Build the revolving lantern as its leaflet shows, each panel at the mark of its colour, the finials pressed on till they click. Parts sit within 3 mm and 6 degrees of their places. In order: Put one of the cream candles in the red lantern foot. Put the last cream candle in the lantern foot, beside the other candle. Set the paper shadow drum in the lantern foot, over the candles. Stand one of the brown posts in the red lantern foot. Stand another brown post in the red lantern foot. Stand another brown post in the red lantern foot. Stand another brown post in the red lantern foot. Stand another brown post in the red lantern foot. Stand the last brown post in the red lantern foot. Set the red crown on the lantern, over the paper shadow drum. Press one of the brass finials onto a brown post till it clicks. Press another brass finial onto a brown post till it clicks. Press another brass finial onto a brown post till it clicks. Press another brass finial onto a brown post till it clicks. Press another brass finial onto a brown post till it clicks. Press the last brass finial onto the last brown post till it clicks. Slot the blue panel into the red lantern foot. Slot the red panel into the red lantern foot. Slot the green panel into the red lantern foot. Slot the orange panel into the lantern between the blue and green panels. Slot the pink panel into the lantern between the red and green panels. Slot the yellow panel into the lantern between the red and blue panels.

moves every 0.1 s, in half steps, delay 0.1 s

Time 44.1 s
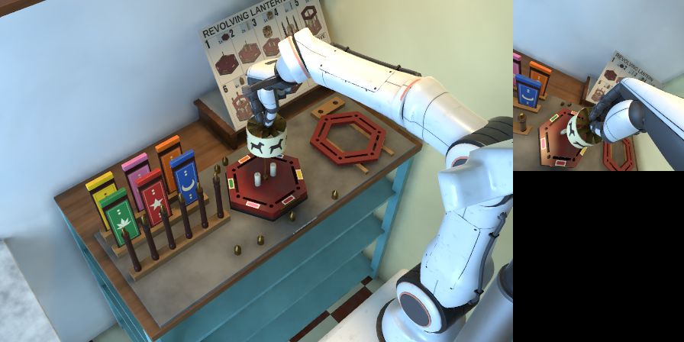C549 R500710476502600500458501591002t521555675i534574677m508581678r486557583l471554577e578629366

hold
hold
hold
R499514496507500502500
R496532495513500502500
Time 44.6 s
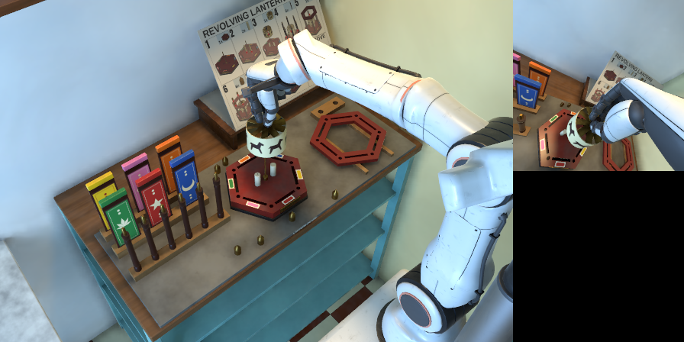C549 R499710476502600501458500591002t521555675i534574677m508581678r486557583l471554577e578629366

R498546492
R499548496504500501500
R500548500
R502542499501500502500
R502532499
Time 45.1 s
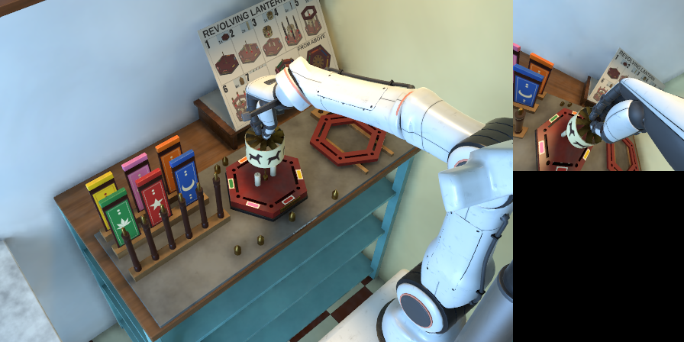C549 R498722475501600507458494590002t521555675i534574677m508581678r486557583l471554577e578629366

R501526498
R501524498
R502522499
R502512499
hold
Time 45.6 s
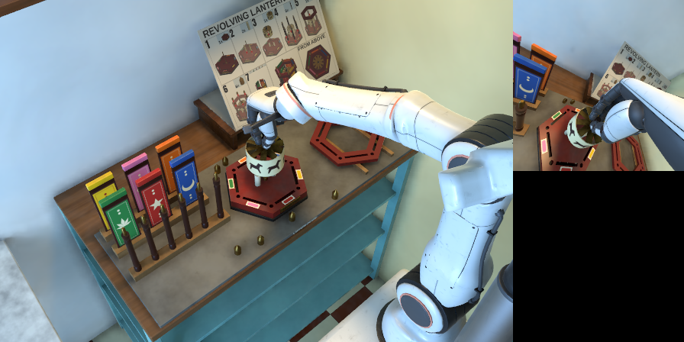C549 R499730475500600507458494590002t521555675i534574677m508581678r486557583l471554577e577629368

hold
Rt501514495i498493497m500493497l500500501
R502496499t500505499i499498499m500498499l500500501
Rt500499500i500501500m500501500l501500500
Rt500499500i500501500m500501500l501500500
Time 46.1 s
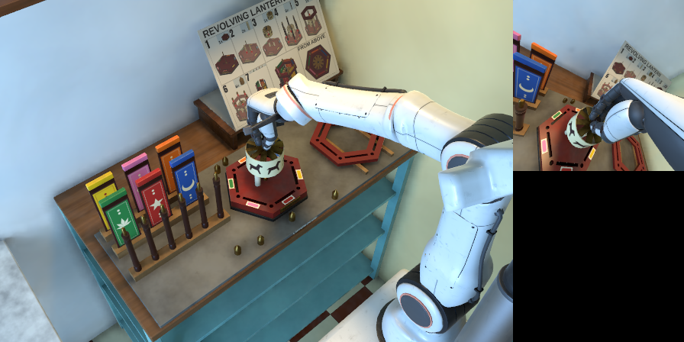C549 R499730475500600507458494590003t521554676i534575677m508582678r486557583l470554577e577629368

Rt500498500i500502500m500501500
Rt500498500i500503500m500502500
Rt500494500i500508500m500505499r500500502l500500501
Rt500489500i501514500m500510499r500499506l500501504
Rt500491501i500512501m501506500r500499505
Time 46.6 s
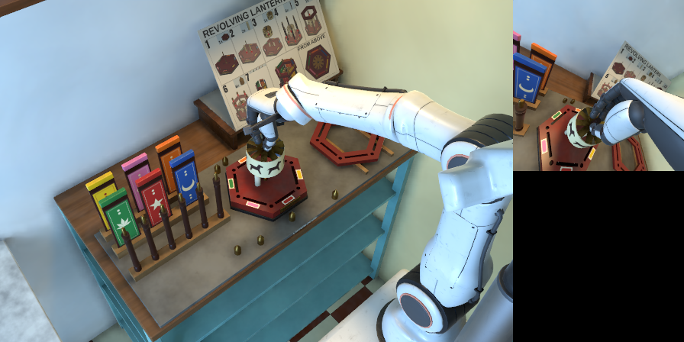C549 R499730475500600507458494590014t521549676i534581677m508587678r486557584l470554578e577629368

Rt500495501r500498504l501500503
R500496500r500500503l501500502
R502476499m500499500r500500503l501500502
R499456498r500500503
R493446492500498500500r500500503l500501502
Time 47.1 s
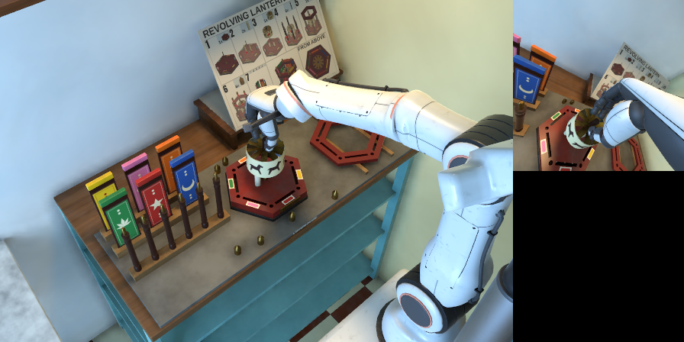C549 R499727475500600507458494590028t521542677i534591678m509591678r486556590l470554583e577629367

R484454480498494499500
R463474461498490499500r499501502
R443496444496486499500
R431508431494482500500
R426508426494480500500
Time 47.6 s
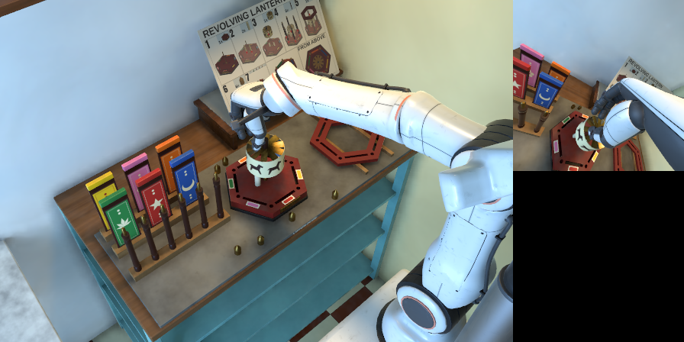C549 R489720465501600505450496587028t521542677i534591678m509591678r486556594l470555584e579629365

R428508426494480500500
R431508431494480500500
R448506445494484502500
R466504464496490501500
R484502482
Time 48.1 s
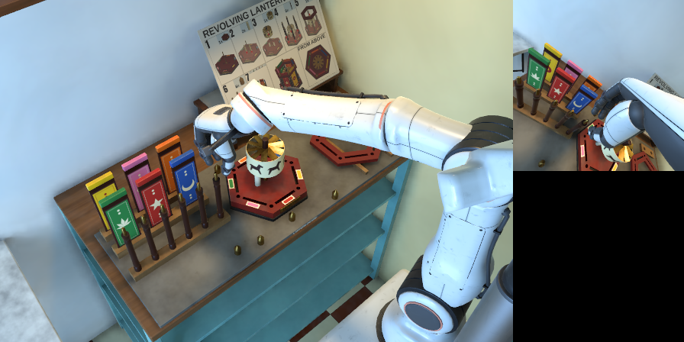C549 R472722448502600502437500577028t521542677i534591678m509591678r486557594l470555584e576629366

hold
hold
hold
R502514499498500501500
R500532500
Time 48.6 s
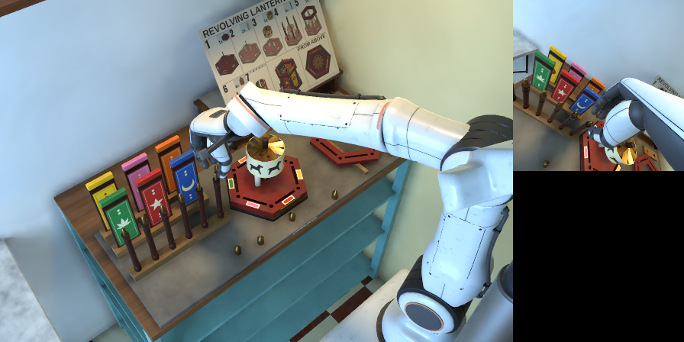C549 R470722447501600501436500577028t521542677i534591678m509591678r486557594l470555584e576629367

R501544502499500502500
R502542501
R504538501
R502530501500500500500
R502516501
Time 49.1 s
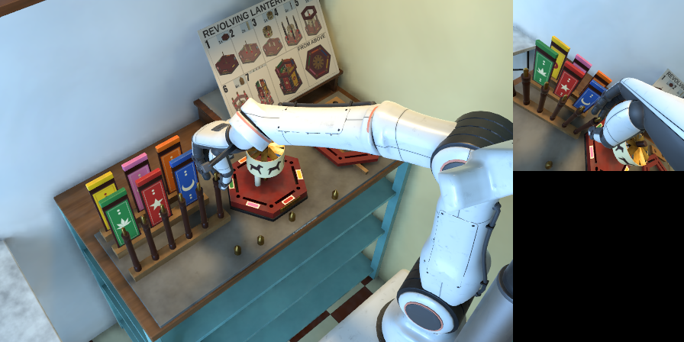C549 R470733447500600500436501577028t521542677i534591678m509591678r486557594l470555584e573630369

hold
R502498499
hold
Rt500504500i500496500m500497500
Rt500506500i500494500m500495500
Ri500494500m500495500
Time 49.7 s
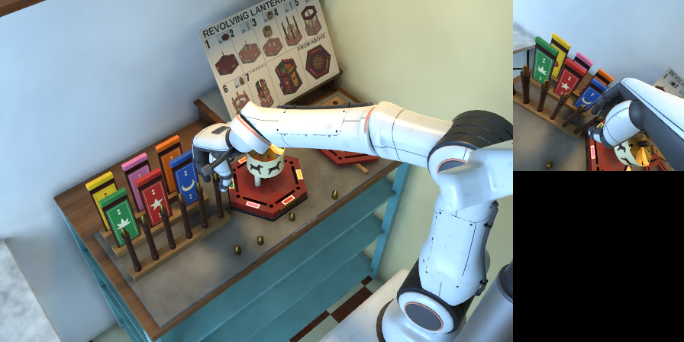C549 R470734447501600500436501577027t521542677i534590678m509591678r486557594l470555584e572630369

Rt500505500i500494500m500495500
Rt500505500i500494500m500495500
Rt500505500i500493500m500495500
Rt500505500i500493500m500494500
Rt501505499i499497499m500498499
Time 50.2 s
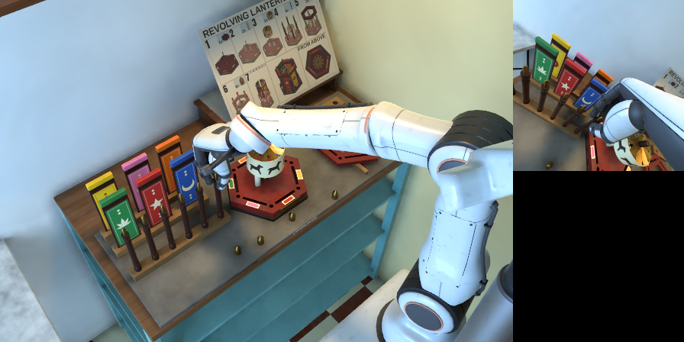C549 R470734447501600500436501577010t521550677i534581679m509583678r486557594l470555584e572630369

Rt501514495i498494497m499495497r500501497l501501497
Rt502522492i497491496m499492495r500500496l501501496
Rt503523491i497489495m499490495r500500496
Rt503522492i497487495m500489495r500500496l501501496
Rr500501496
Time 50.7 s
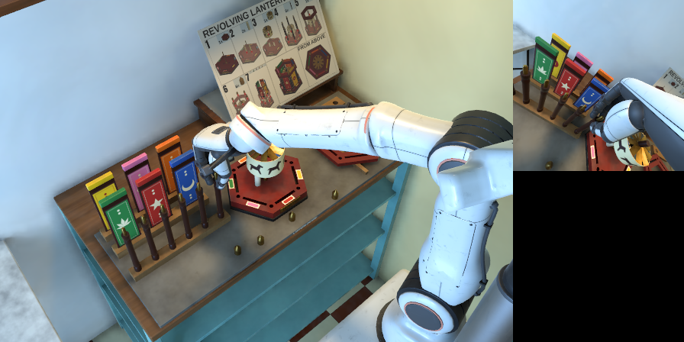C549 R470735447501600500436501577006t521553676i534580678m508581678r486557590l470556581e572630369

Rr500501496l501501497
Rr500501496l500501497
Rl502497500
Ri498489496m499491496l501498500
hold
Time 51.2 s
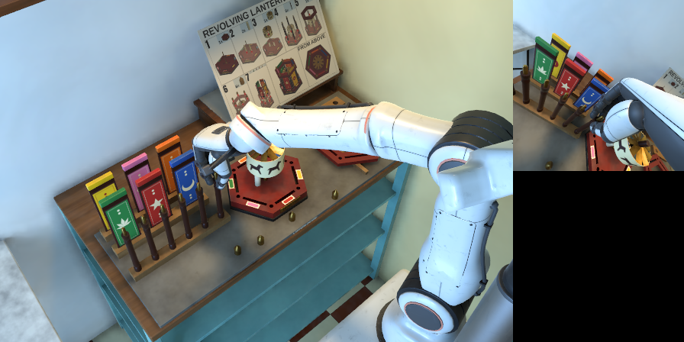C549 R470735447501600500436501577006t521553676i534579678m509581678r486558584l470557576e572630369

Rl502498501
Rl502498501
hold
hold
hold
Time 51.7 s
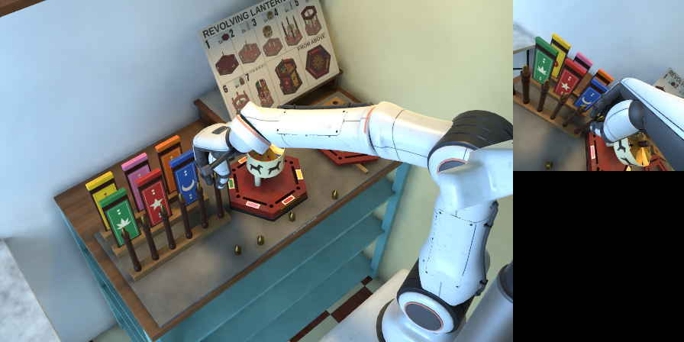C549 R470734447500600500436500577005t521553676i534579678m508581678r486558584l471554578e572630369

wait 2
R502480499
R504462499
R508454498
R514462498
R534476494
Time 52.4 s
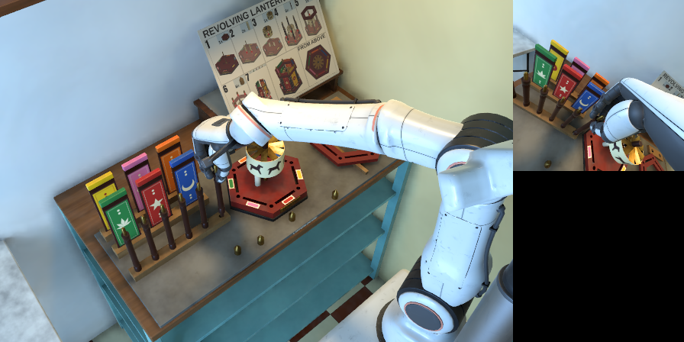C549 R471727447500600500436500577005t521554676i534579678m508581678r486558584l471554578e574630368

R553490488
R555498488
R543498489
R524500495
hold
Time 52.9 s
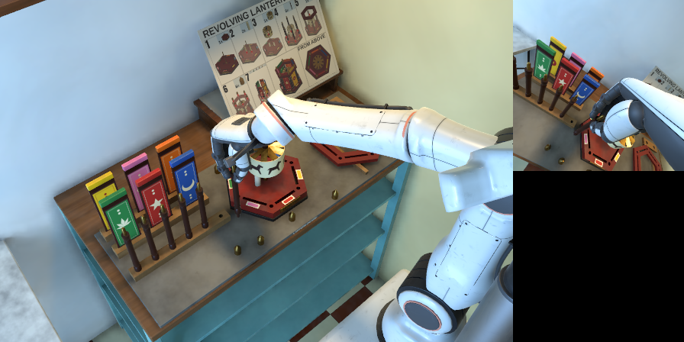C549 R482725444500600500436500577005t521554676i534579678m508581678r486558584l471554578e583630361

R502500499
hold
R502494499
R502474506500502500500
R505448515500506500500
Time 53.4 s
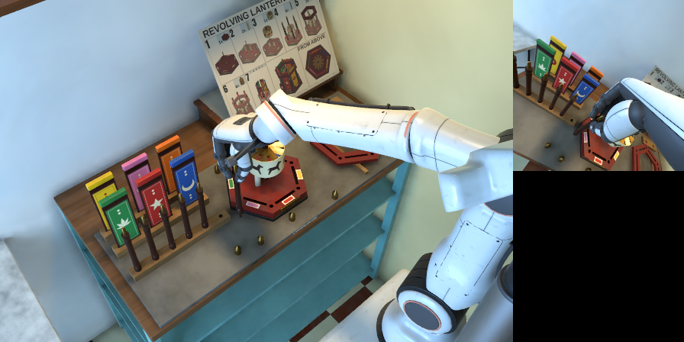C549 R482725444501600500436501577005t521554676i534579678m508581678r486558584l471554578e584630360

R510426533500514500500
R514416552500522500500
R515412564502526499500
R516410566502526499500
R518410566502528499500
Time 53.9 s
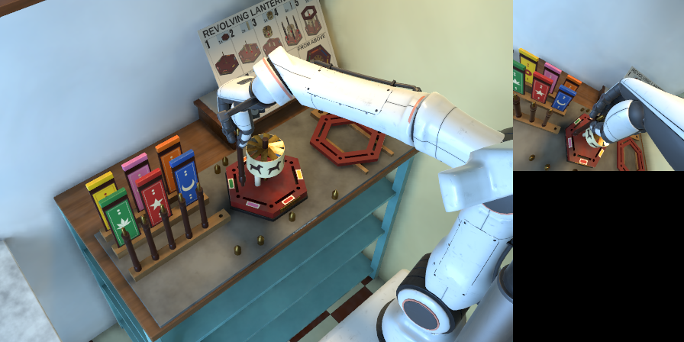C549 R485704456500600500450500587005t521554676i534579678m508581678r486558584l471554578e583630361

R518410568502528499500
R517412572504528499500
R518418574504530499500
R518440574504532499500
R518470574504530499500
